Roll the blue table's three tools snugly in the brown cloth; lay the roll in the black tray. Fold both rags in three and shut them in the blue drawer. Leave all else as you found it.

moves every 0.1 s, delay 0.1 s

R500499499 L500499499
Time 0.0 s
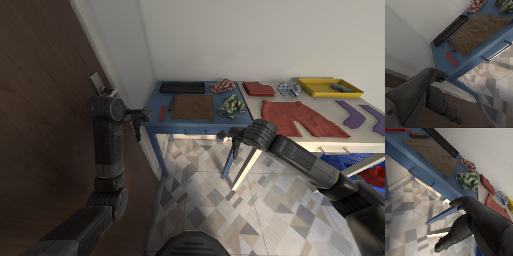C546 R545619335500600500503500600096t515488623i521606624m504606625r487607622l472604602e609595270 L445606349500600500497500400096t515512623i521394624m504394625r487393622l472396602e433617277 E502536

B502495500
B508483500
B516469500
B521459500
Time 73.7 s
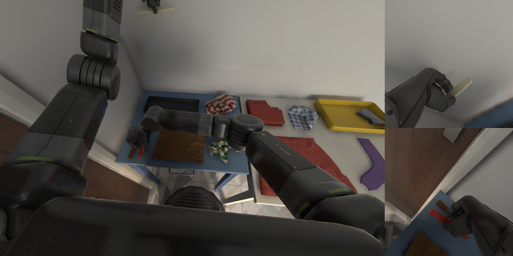C557 R440641314498600500400498498007t515535625i521558626m504558625r488557622l472553610e541587301 L468538405503597526492526404016t515470624i520439625m505440625r488445621l472442609e440553321 E505555

R517499502500517500500
R519498501500520500500
R518498501500520500500
R517499502501520500500
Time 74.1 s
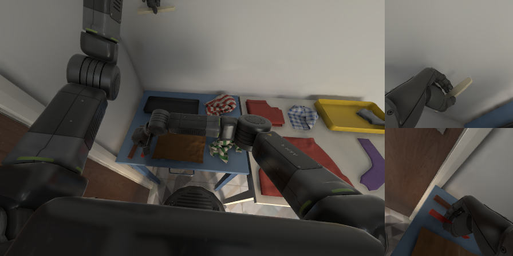C557 R446640315498600500402498521007t515535625i521558626m504558625r488557622l472553610e548588301 L468538405503597526492526404016t515470624i520439625m505440625r488445621l472442609e440553321 E505555

R518499503500520500500
R518499502500520500500e514507497
R518498502500520500500
R517498502500520500500
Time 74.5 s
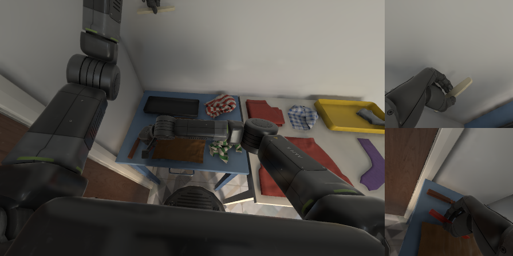C557 R453640317498600501411498546007t515535625i521558626m504558625r488557622l472553610e554592300 L468538405503597526492526404016t515470624i520439625m505440625r488445621l472442609e440553321 E505555

R518499503500520500500
R518499503500520500500
R518499502500519500500
R518499502500519500500
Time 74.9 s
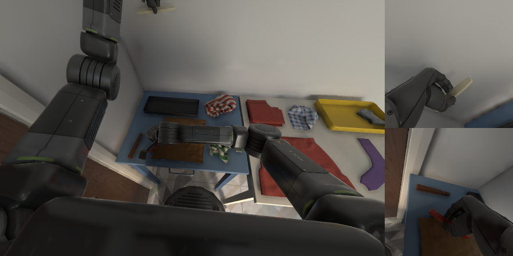C557 R460640318498600501427498568007t515535625i521558626m504558625r488557622l472553610e558596298 L468538405503597526492526404016t515470624i520439625m505440625r488445621l472442609e440553321 E505555

R518499502500520499500
R518499502500520499500e502506496
R517498502500520500500e502505496
R518499502500520500500 Lt501486496i501507498m499504498
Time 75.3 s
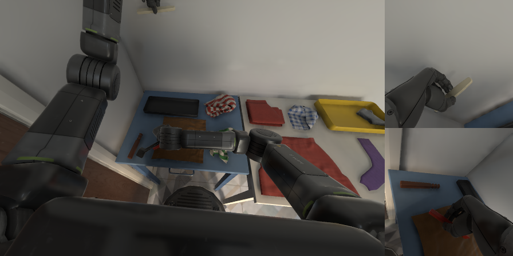C557 R466640319499600501448498585007t515535625i521558626m504558625r488557622l472553610e559599295 L468538405503597526492526404016t515470624i520439625m505440625r488445621l472442609e440553321 E505555

R518499502500519500500
R518499502501519499500
R518499502500520499500
R517498502500520500500
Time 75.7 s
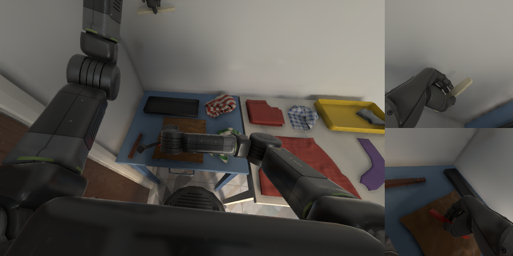C557 R473640320499600502472498596007t515535625i521558626m504558625r488557622l472553610e560602293 L468538405503597526492526404016t515470624i521439625m504440625r488445621l472442609e440553321 E505555

R518499502500520500500
R518499502500519500500e498504497
R514501502500515500500
R508505501500508500500
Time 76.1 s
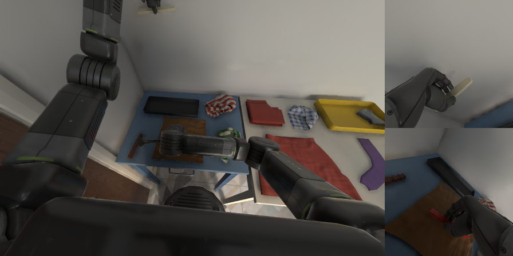C557 R480640322499600502499498600007t515535625i521558626m504558625r488557622l472553610e559605291 L468538405503597526492526404016t515470624i521439625m504440625r488445621l472442609e440553321 E505555

R503510500
R501511499
R500508499
hold
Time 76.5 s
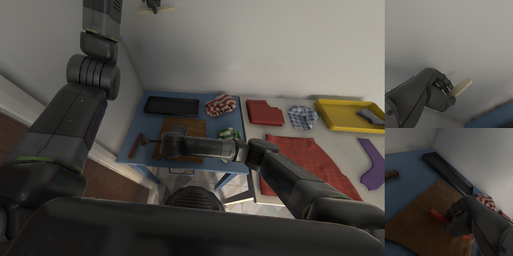C557 R481644322500600502503498600007t515535625i521558626m504558625r488557622l472553610e559606290 L468538405503597526492526404016t515470624i521439625m504440625r488445621l472442609e440553321 E505555

hold
R501499499
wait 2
R501501499
R501502499
R501504499
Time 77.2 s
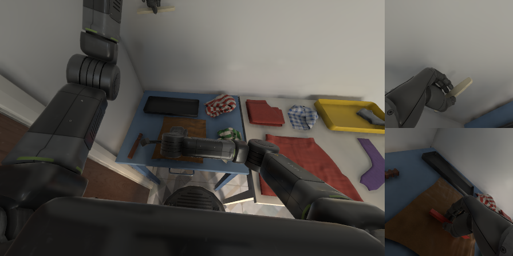C557 R481645322500600502503498600007t515535625i521558626m504558625r488557622l472553610e559607289 L468538405503597526492526404016t515470624i521439625m504440625r488445621l472442609e440553321 E505555

R500503499
R500504499
R500503499
R501503499
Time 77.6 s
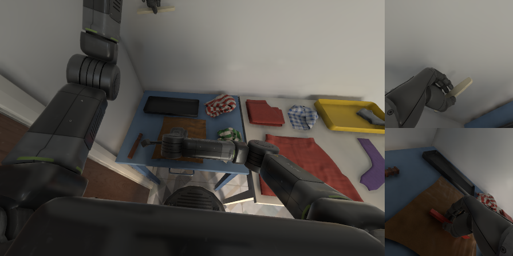C557 R481647322500600502503498600007t515535625i521558626m504558625r488557622l472553610e559607289 L468538405503597526492526404016t515470624i521439625m504440625r488445621l472442609e440553321 E505555

R501503500
hold
hold
hold
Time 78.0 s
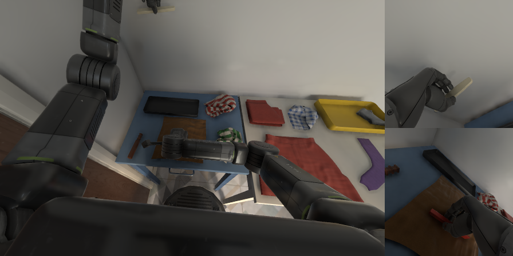C557 R481648322500600502503498600007t515535625i521558626m504557625r488557622l472553610e559608288 L468538405503597526492526404016t515470624i521439625m504440625r488445621l472442609e440553321 E505555

hold
hold
R501499499
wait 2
Rt499510497i500494498m500498499
Rt500503499i500498499m500499500r500499500
Rt500499500i500501500m500501500r500501500l500501500
Rt500499500i500501500m500501500r500502500l500502500
Rt500499500i500502500m500502500r500503500l500503500
Rt500498500i500502500m500503500r500503500l500503500
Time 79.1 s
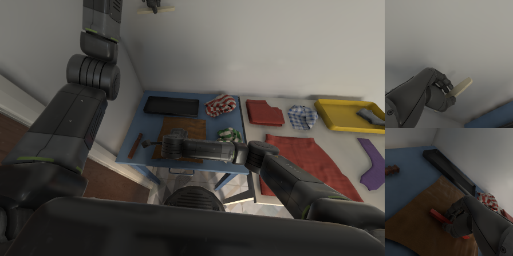C557 R481648322500600502503498600010t515534625i521559626m504558625r488558622l472554610e559608288 L468538405503597526492526404016t515470624i521439625m504440625r488445621l472442609e440553321 E505555

Rt500495500i500505500m500505500r500506500l500506500
Rt500496500i500504500r500504500l500508500
Rt500498500m500502500l501507500
Rl501506500
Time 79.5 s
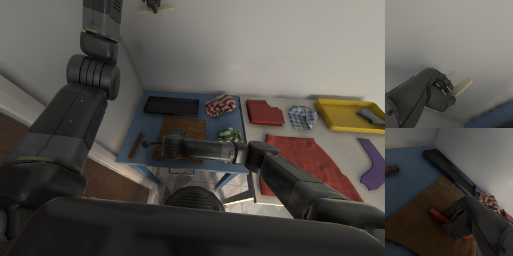C557 R481648322500600502503498600019t515529625i521564626m504563625r488564622l472561610e559608288 L468538405503597526492526404016t515470624i521439625m504440625r488445621l472442609e440553321 E505555

Rl500503500 Lt500486496m501504499
hold
R501498499t500499500i500502500m500502500r500502500l500502500
R501492499t500498500r500503500l500502500
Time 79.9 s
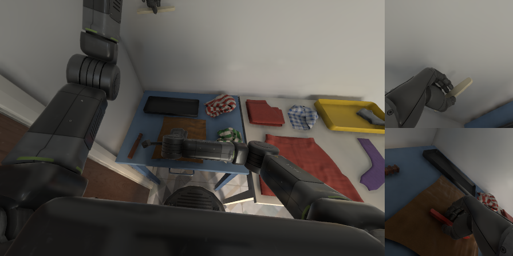C557 R481648322500600502503498600020t515529625i521564626m504564625r488564622l472566610e559608288 L468538405503597526492526404016t515470624i522439625m504440625r488445622l472442609e440553321 E505555

R501485499m500502500
R500480499
R500481498
R500487499
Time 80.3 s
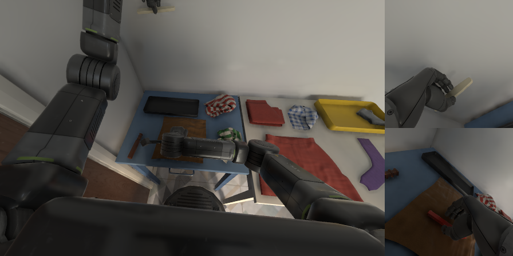C557 R481644322500600502503498600024t515527625i521566626m504566625r488567622l472568610e559607289 L468538405503597526492526404016t515470624i522439625m504440626r488445622l472442609e440553321 E505555

R501494499
hold
hold
hold
R492499498501493500500t500497500i500503500m500503500r500503500l500504500
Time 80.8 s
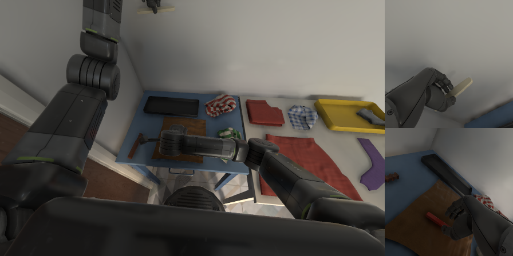C557 R481641322500600502503498600024t515527625i521566626m504566625r488567622l472568610e559606290 L468538405503597526492526404016t515470624i522439625m504440626r488445622l472442609e440553321 E505555

R483499498501486500500
R478499497501482500500
R478499497500481500500
R478499496500481500500e496491508
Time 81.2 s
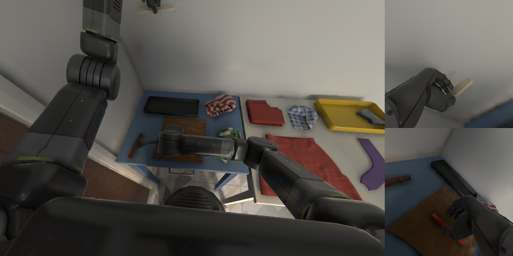C557 R476641322500600503488497599029t515525625i521569626m504569625r488570622l472572610e557605291 L468538405503597526492526404016t515470624i522439625m504440626r488445622l472442609e440553321 E505555

R477498497500481500500
R478498497500481501500
R478498497500481501500
R478499497500481501500
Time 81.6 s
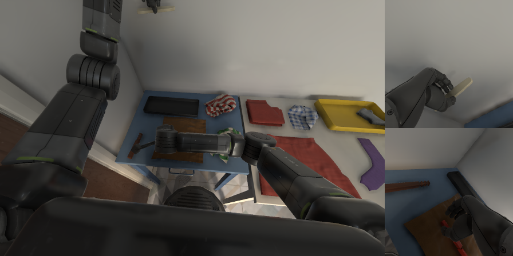C557 R466641321499600502463498593030t515524625i521569626m504569625r488570622l472572610e555601294 L468538405503597526492526404016t515470624i522439625m504440626r488445622l472442609e440553321 E505555

R477499497501482500500
R478499497501482500500
R478498497501481500500
R479498497500481501500e491488507
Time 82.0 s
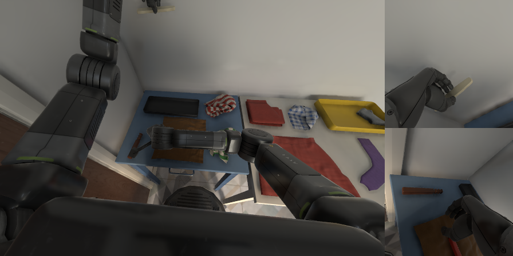C557 R457641320499600502441497581030t515524625i521569626m504569625r488570622l472572610e552599296 L468538405503597526492526404016t515470624i522439625m504440626r488445622l472442609e440553321 E505555

R478498497500481501500
R478498497500482501500
R478499496500482500500
R478499497500482500500
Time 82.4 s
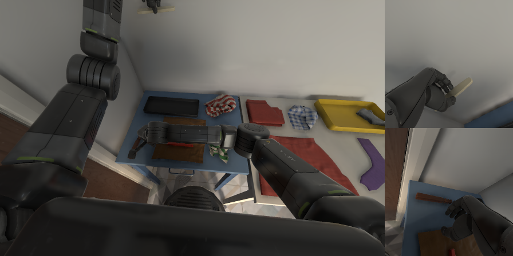C557 R448641319498600502422497563030t515524625i521569626m504569625r488570622l472572610e548594298 L468538405503597526492526404016t515470624i522439625m504440626r488445622l472442609e440553321 E505555

R478499497500481500500
R478498497500481501500
R478498497500481501500
R478499497500481501500
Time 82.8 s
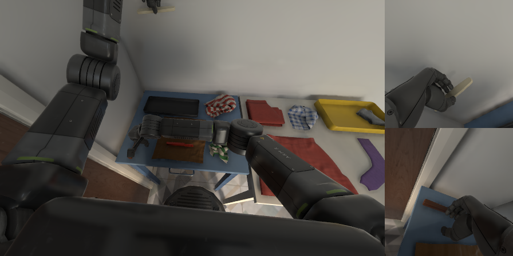C557 R440641318498600501409498541030t515524625i521569626m504569625r488570622l472572610e541590299 L468538405503597526492526404016t515470624i522439625m504440626r488445622l472442609e440553321 E505555

R480499497501483500500
R487498497501489500500
R495498498
R501499499500499501500
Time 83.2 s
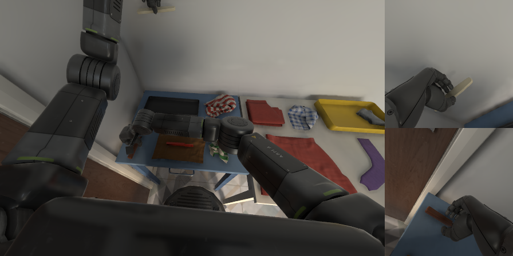C557 R432641317498600501402497520030t515524625i521569626m504569625r488570622l472572610e534587299 L468538405503597526492526404016t515470624i522439625m504440626r488445622l472442609e440553321 E505555

hold
hold
hold
R498501499500499502500
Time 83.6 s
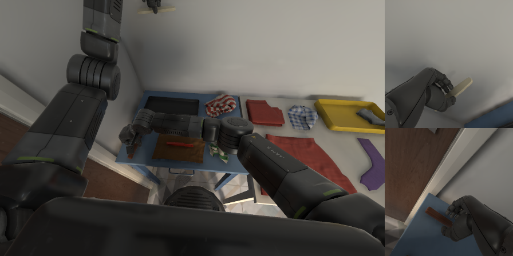C557 R431641317497600501402497519030t515524625i521569626m504569625r488570622l472572610e534588298 L468538405503597526492526404016t515470624i522439625m504440626r488445622l472442609e440553321 E505555

R495504499501498504500
R494506499501498505500
R494507499501498505500
R497507499
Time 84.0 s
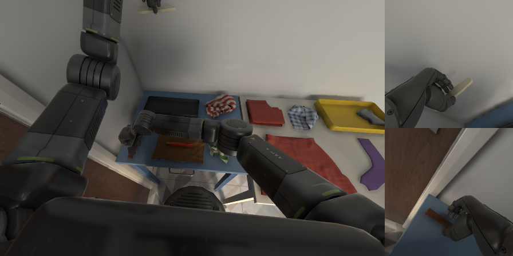C557 R430642317493600502402493517030t515524625i521569626m504569625r488570622l472572610e533589297 L468538405503597526492526404016t515470624i522439625m504440626r488445622l472442609e440553321 E505555

R499507499
R501507499
R501507499
R501507499
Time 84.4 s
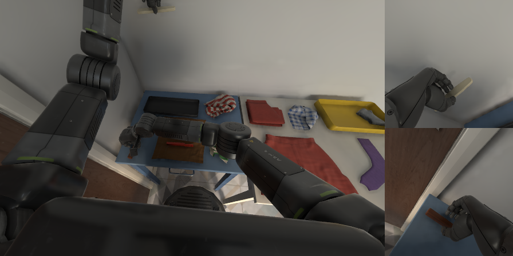C557 R429645317490599502402490516030t515524625i521569626m504569625r488570622l472572610e533591296 L468538405503597526492526404016t515470624i522439625m504440626r488445622l472442609e440553321 E505555

R501507499e498500499
hold
hold
hold
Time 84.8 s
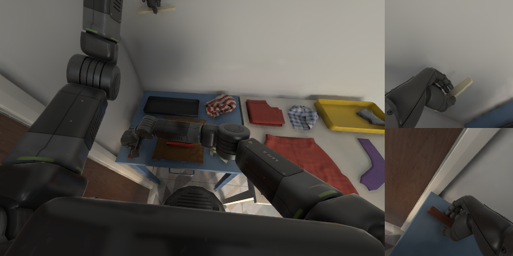C557 R429649317490600502402490516030t515524625i521569626m504569625r488570622l472572610e532592296 L468538405503597526492526404016t515470624i522439625m504440626r488445622l472442609e440553321 E505555

Rt500505500i500496500m500497500r500496500l500497500
Rt500507500i500494500m500495500r500494500l500495500 Lt501487496i499508497r500502499
Rt500507500i500494500m500495500r500494500l500495500
Rt500506500i500494500m500495500r500494500l500494500
Rt500506500i500494500m500495500r500494500l500494500
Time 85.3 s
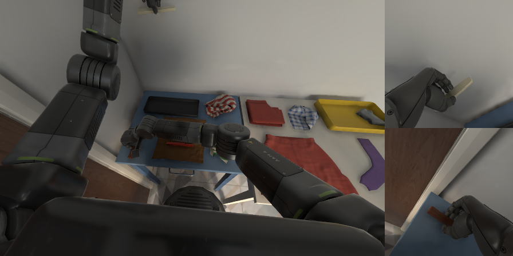C557 R429648317490599502402490516019t515530625i521564626m504565625r488564622l472568610e532592296 L468538405503597526492526404016t515470624i521439625m504440625r488445621l472442609e440553321 E505555

Rt500501499i500498499m500495500r500494500l500494500
Rt500504499i500496499m500499500r500498499l501493500
Rt501510497i500495498r500498499
Rt501516496i499493498m500499499
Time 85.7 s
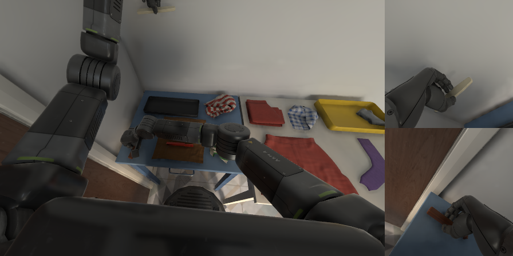C557 R429648317490600502402490516015t515530625i521561626m504560626r488559622l472560610e532592296 L468538405503597526492526404016t515470624i521439625m504440625r488445621l472442609e440553321 E505555

Rt501517495i499492498m501497499
Ri499491497m501497498
Rt501515495i500490497r500497499
hold
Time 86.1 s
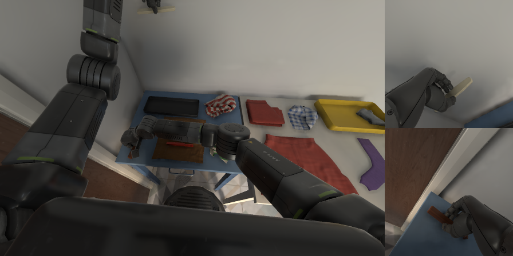C557 R429648317490600502402490516013t515533625i521562626m504561625r487560622l473557610e532592296 L468538405503597526492526404016t515470624i521439625m504440625r488445621l472442609e440553321 E505555

hold
R501494498
R502489498
R502485499
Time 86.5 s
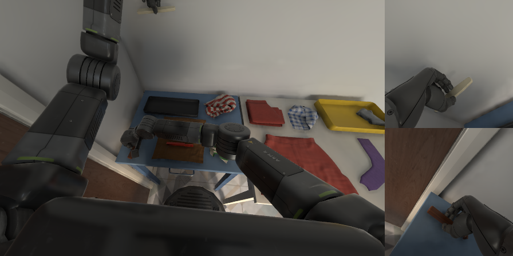C557 R429648317490600502402490516013t515533625i521561626m504561625r487560622l473557610e533592296 L468538405503597526492526404016t515470624i521439625m504440625r488445621l472442609e440553321 E505555

R502485500
R502485500
R503486499
R502490499
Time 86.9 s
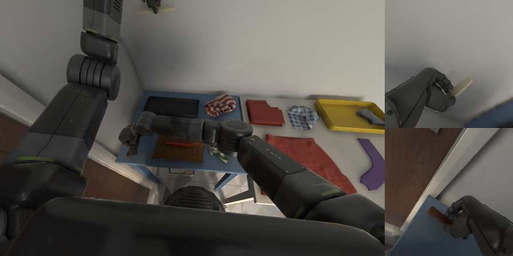C557 R429642317490599502402490516013t515533625i521561626m504561625r487560622l473557610e534590297 L468538405503597526492526404016t515470624i521439625m504440625r488445621l472442609e440553321 E505555

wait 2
R501499499
hold
R506499500499503500500
R513498502498509498500
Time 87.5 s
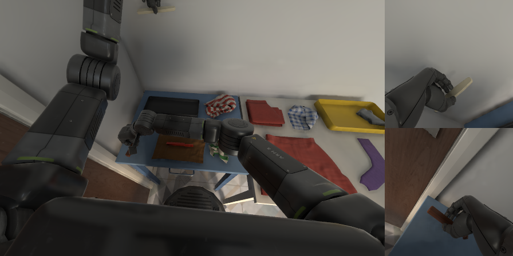C557 R429641317490600502402490516013t515533625i521561626m504561625r487560622l473557610e534589298 L468538405503597526492526404016t515470624i521439625m504440625r488445621l472442609e440553321 E505555

R520498504496515497500t499515495
R522497503496517496500
R524498504495517496500
R523498503496517496500 Lt499487497m500505498
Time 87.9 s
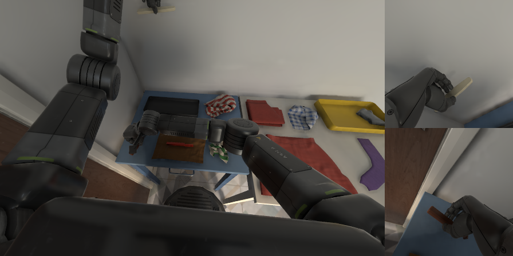C557 R436641319494600499406494533013t515533625i521561626m504561625r487560622l473557610e539590299 L468538405503597526492526404016t515470624i521439625m504440625r488445621l472442609e440553321 E505555

R522499504495517496500e513500503
R522499503495517496500
R523498504495516496500
R523498504496516496500
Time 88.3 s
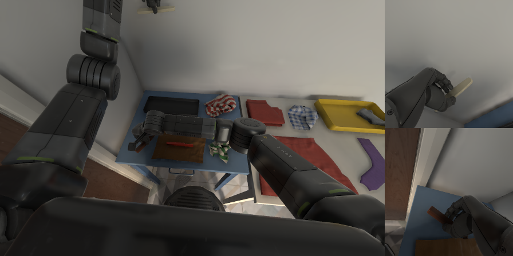C557 R444640320498600493416502553013t515533625i521561626m504561625r487560622l473557610e545590300 L468538405503597526492526404016t515471625i521439625m504440625r488445621l472442609e440553321 E505555

R523498504496517496500 Lt502492497i500502500l501502500
R523498504496517496500 Lt502495498m500501500
R519498503496514497500 Lt501504503i500497503m500502502r500503501l500504500
Li500498503
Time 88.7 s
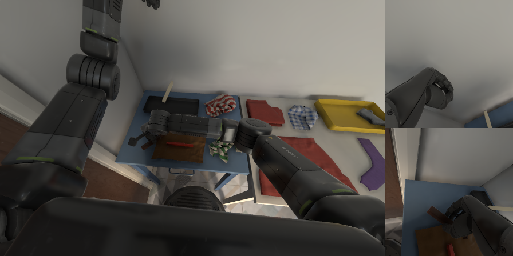C557 R453640322501599487430509571013t515533625i521561626m504561625r487560622l473557610e549591300 L468538405503597526492526404000t515457621i521446623m504445624r488446621l473444609e440553321 E505555

Lt500502503i500501502m500503501
Lt500497501i500505500m500503500
R501499499 Lt500498500i500504499m500501500
Lt500493498i500506498m500503499
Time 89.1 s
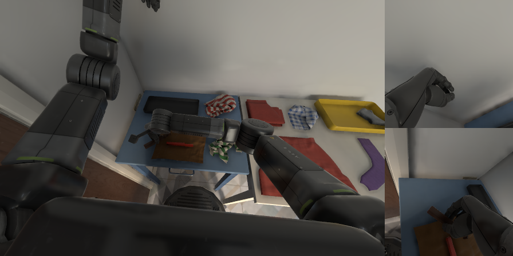C557 R456640322501599485435512575013t515533625i521561626m504561625r487560622l473557610e550592300 L468538405503597526492526404000t515460625i521446626m504448626r488449622l472447609e440553321 E505555

Lt501488495i500507497m500504498
Rm499498499r501497499 Lt501487495i500508497m500504498
Lt500497499i500503499m500501500
R503499499
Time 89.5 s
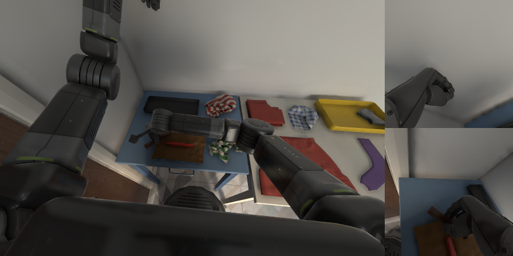C557 R456640322501599485435512575013t515533625i521561626m504561625r487560622l473557610e550592300 L468538405503597526492526404000t515456624i522448625m504450625r488449622l472447609e440553321 E505555

R505500500
R507500500 Lt501497499
R507500500
R507500500
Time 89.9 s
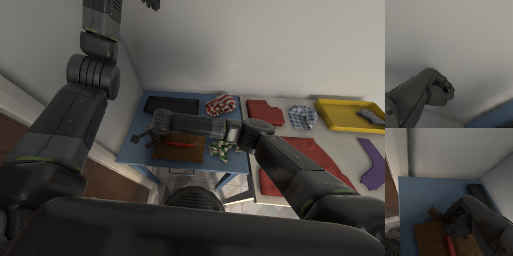C557 R457640322501599485435512575013t515533625i521561626m503561625r488560622l473557610e552592300 L468538405503597526492526404000t515458624i522448625m504450625r488449622l472447609e440553321 E505555

R507501500
R507501500
R507500500
R507500500
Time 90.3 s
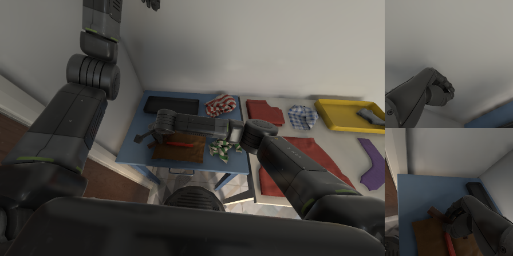C557 R460641323501599485435512575013t515533625i521561626m503561625r488560622l473557610e554592300 L468538405503597526492526404000t515458624i522448625m504450625r488449622l472447609e440553321 E505555

R507500500
R507501500
R506500500
R506500500
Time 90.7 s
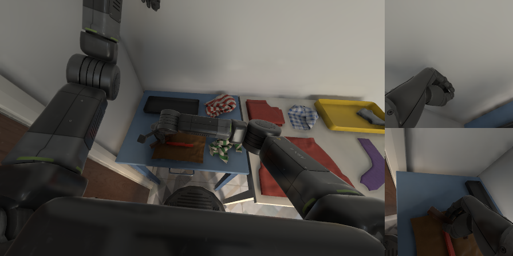C557 R462641323501599485435512575013t515533625i521561626m503561625r488560622l473557610e556593299 L468538405503597526492526404000t515458624i522448625m504450625r488449622l472447609e440553321 E505555

R507500501
R507501501
R507501500
R506500499
